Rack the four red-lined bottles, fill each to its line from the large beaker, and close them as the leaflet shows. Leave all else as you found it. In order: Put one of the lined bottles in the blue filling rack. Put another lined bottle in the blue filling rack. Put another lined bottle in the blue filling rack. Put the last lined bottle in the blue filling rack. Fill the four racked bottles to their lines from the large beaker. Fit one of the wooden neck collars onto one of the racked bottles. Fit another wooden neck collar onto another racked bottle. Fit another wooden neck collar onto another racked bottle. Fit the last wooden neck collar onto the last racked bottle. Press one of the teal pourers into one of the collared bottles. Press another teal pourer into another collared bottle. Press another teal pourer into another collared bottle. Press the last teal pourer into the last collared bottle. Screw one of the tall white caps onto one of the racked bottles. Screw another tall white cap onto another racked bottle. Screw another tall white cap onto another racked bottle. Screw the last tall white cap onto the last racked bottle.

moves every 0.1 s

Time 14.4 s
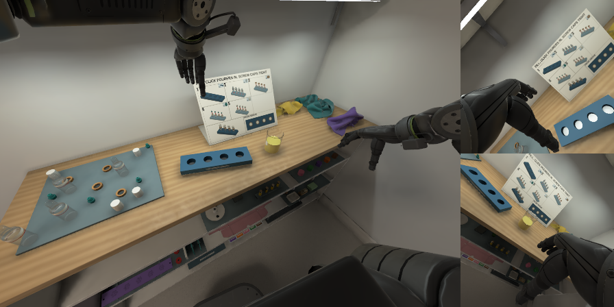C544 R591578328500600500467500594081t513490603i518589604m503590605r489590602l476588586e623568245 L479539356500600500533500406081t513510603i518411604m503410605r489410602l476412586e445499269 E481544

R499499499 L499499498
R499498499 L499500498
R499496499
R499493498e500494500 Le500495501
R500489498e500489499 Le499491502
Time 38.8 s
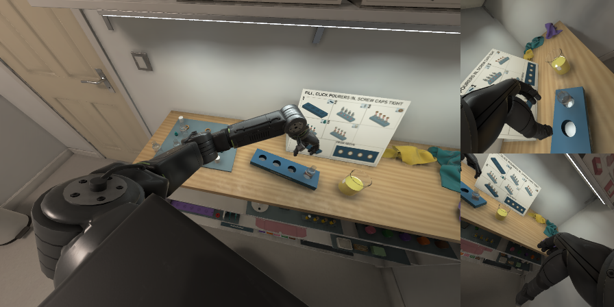C552 R635575221500600500553500585081t513490603i518589604m503590605r489590602l476588586e589565144 L570618345503600501402503480050t512492605i520430605m505430605r491466554l482468549e474590326 E532552

L435497539499489501500l500500501
L435499540500489501500
L435501540500489501500
L435501540500489501500l500500501
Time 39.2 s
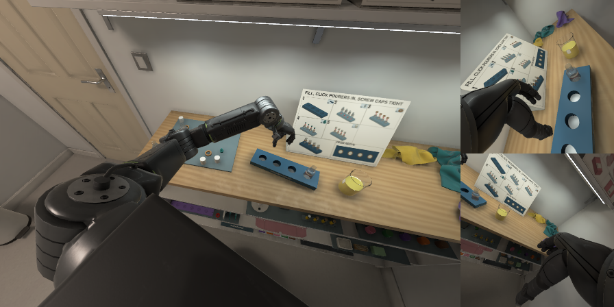C552 R635575221500600500553500585081t513490603i518589604m503590605r489590602l476588586e589565144 L551617357503600501405503468050t512492605i520430605m505429605r491466555l482468549e458590329 E532552

L435502539499489501500
L434501537499489500500
L434502536500489500500
L433501535500489500500
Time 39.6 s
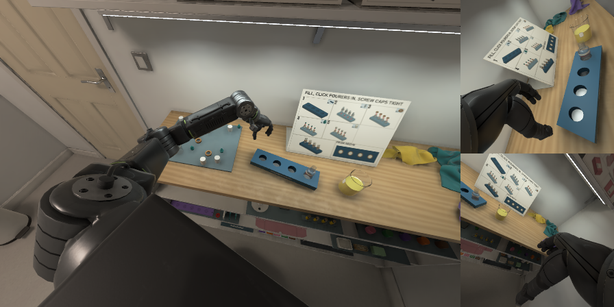C552 R635575221500600500553500585081t513490603i518589604m503590605r489590602l476588586e589565143 L532618369502600501409502458050t512492605i520430605m505429605r491466555l482468550e443589328 E532552

L432502533500489501500
L431501531500489501500
L431501530500489501500
L431501528500489500500
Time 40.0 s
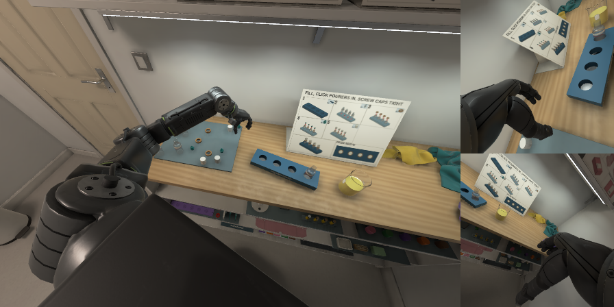C552 R635575221500600500553500585081t513490603i518589604m503590605r489590602l476588586e590565144 L511619379502600501415502447050t512492605i520430605m505429605r491466555l482468550e430585325 E532552

L430502527500489501500
L429502525500489501500
L429502524500489501500
L428501523500489500500
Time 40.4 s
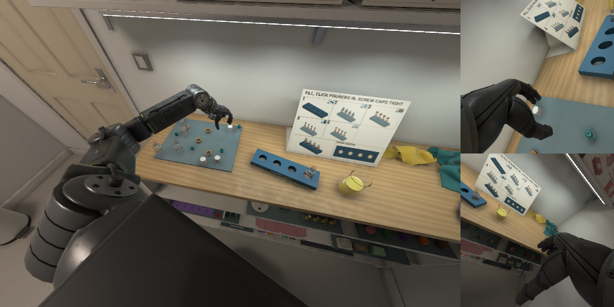C552 R635575221500600500553500585081t513490603i518589604m503590605r489590602l476588586e590565144 L493619387501600501421502439050t512492605i520430605m505429605r491466555l482468550e418580321 E532552

L428501522500489500500
L428501521500489501500
L428502521500489501500
L428503521500489501500
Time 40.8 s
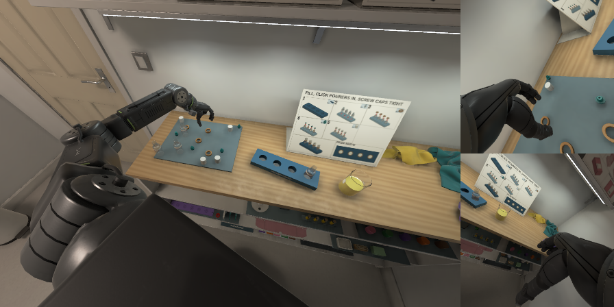C552 R635575221500600500553500585081t513490603i518589604m503590605r489590602l476588586e590565144 L468620395501600501429501429050t512492605i520430605m505429605r491466555l482468550e409574317 E532552

L429504520500489501500
L431506520500489501500
L439508517500490500500
L448510515500492500500
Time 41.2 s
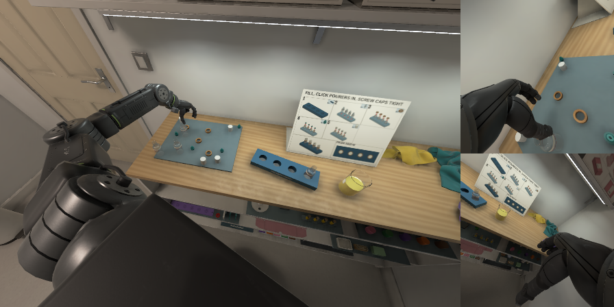C552 R635575221500600500553500585081t513490603i518589604m503590605r489590602l476588586e590564144 L447622401501600500438501422050t512492605i520430605m505429605r491466555l482468550e405571315 E532552

L463513510500494501500
L477514506500496501500
L489512502
hold
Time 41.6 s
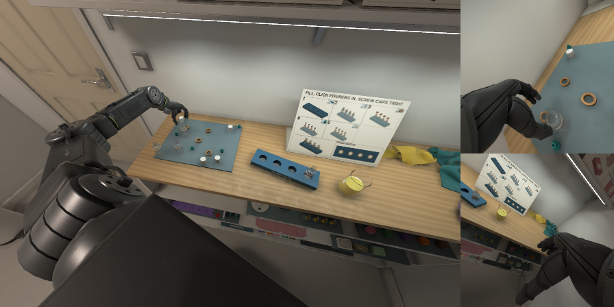C552 R635575221500600500553500585081t513490603i518589604m503590605r489590602l476588586e590564144 L438626404501600500442500419050t512492605i520430605m505429605r491466555l482468550e406572315 E532552

hold
hold
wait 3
L500499499
L501499499
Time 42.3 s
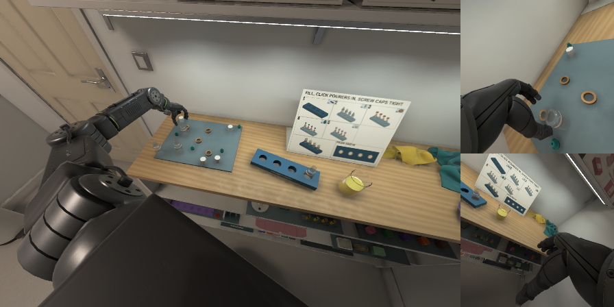C552 R635575221500600500553500585081t513490603i518589604m503590605r489590602l476588586e590564144 L438627404500600500442500418050t512492605i520430605m505429605r491466555l482468550e406573315 E532552

hold
hold
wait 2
L500504499
L500511498
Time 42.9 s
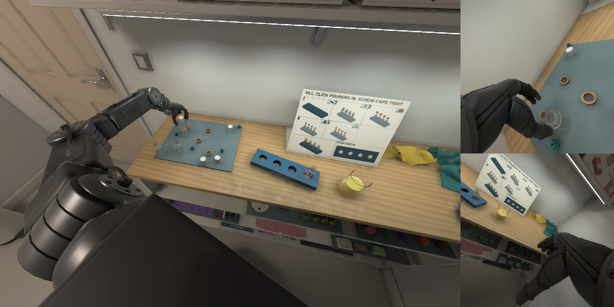C552 R635575221500600500553500585081t513490603i518589604m503590605r489590602l476588586e590564144 L438627404500600500442500418050t512492605i520430605m505429605r491466555l482468550e406573315 E532552

L501521498
L501527498
L500528499
L500526499
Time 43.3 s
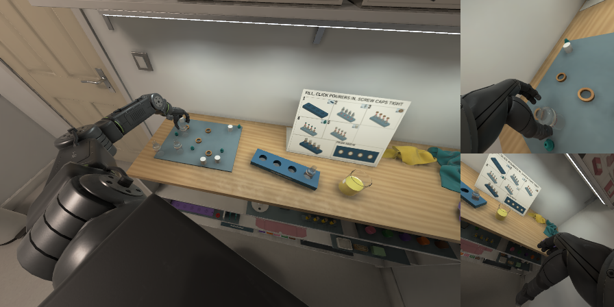C552 R635575221500600500553500585081t513490603i518589604m503590605r489590602l476588586e590564144 L439635404501600500442500418050t512492605i520430605m505429605r491466555l482468550e408576315 E532552

L499519499
L500512499
hold
L500502499
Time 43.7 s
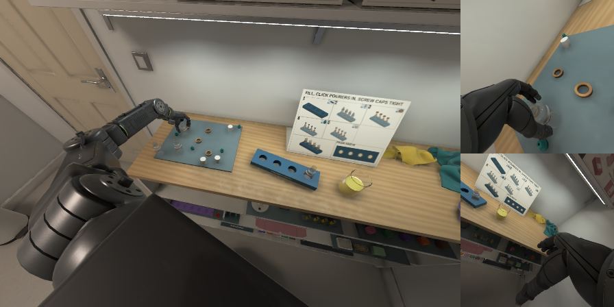C552 R635575221500600500553500585081t513490603i518589604m503590605r489590602l476588586e590564144 L438640404500600500442500418050t512492605i520430605m505429605r491466555l482468550e410579315 E532552

hold
hold
hold
Lt500499500i500503500m500503500
Lt500496500i500505500m500505500
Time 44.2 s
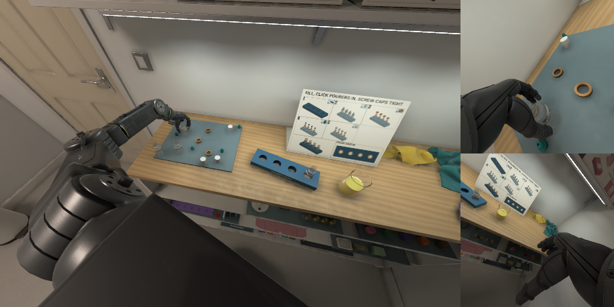C552 R635575221500600500553500585081t513490603i518589604m503590605r489590602l476588586e590564144 L438640404500600500442500418048t512492605i520431605m505431605r491466555l482468550e410579315 E532552

Lm500505500
Lt500496500i500505500m500505500
Lt500496500i500505500m500505500
Lt500496500i500505500m500505500
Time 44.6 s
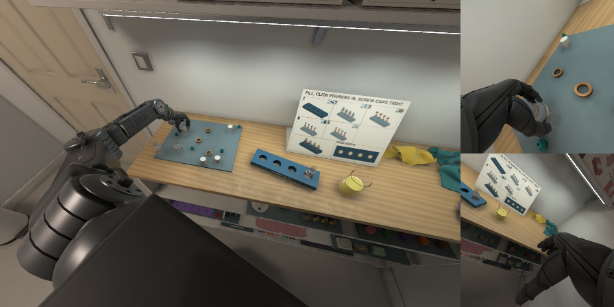C552 R635575221500600500553500585081t513490603i518589604m503590605r489590602l476588586e590564144 L438640404500600500442500418037t512487605i520438605m505437605r491466555l482468550e410579315 E532552

Lt500496500i500506500m500505500
Lt500495500i500506500m500505500
Lt500495500i500506500m500503500
Lt500500499m500500499
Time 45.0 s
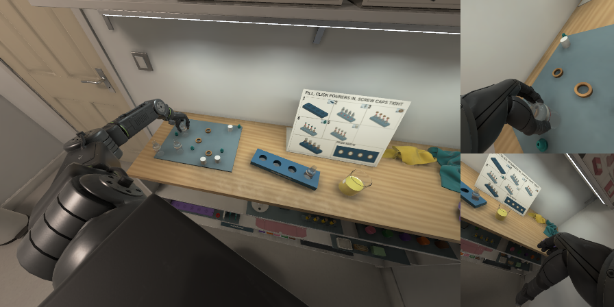C552 R635575221500600500553500585081t513490603i518589604m503590605r489590602l476588586e590564144 L439640404500600500442500418031t512485605i521443606m505440606r491466555l482468550e410579315 E532552

Lt501493499i499503499m500503499l501500499
Lt501487497i499504498m500506498r500500498l501499498
L500498499t501483497i499506498m500507498
L501489498500501500500r500500498l501500498
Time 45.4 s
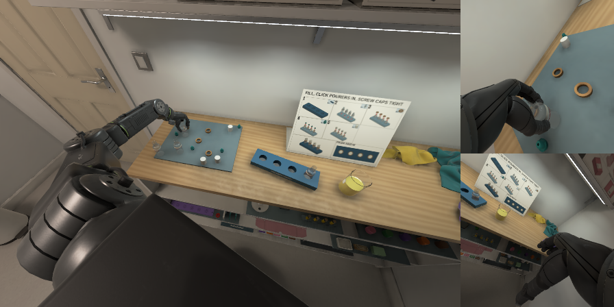C552 R635575221500600500553500585081t513490603i518589604m503590605r489590602l476588586e590564144 L439640404500600500442500418029t513484604i520443605m506441605r491466554l482467549e410579315 E532552

L504479497500502500500i499507498m499508498r500500498l500500498
L516469492500505500500t501486497r500500498
L529465486500507500500r500500498l500500498
L545469478500509500500
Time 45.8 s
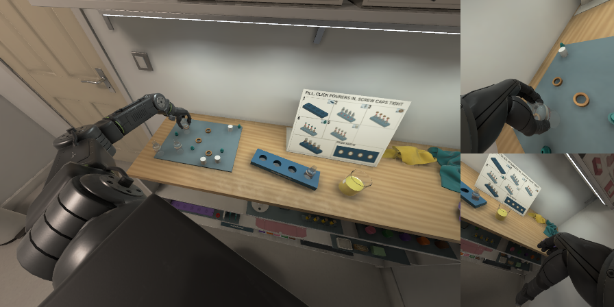C552 R635575221500600500553500585081t513490603i518589604m503590605r489590602l476588586e590564144 L442633402500600500439500421028t513484605i520444605m505441605r491466551l482467546e407576315 E532552

L557475472500510500500r500500498l501499498e493486499
L565483469500511500500
L568489467500512499500
L570494466500512499500r500499498l500500498
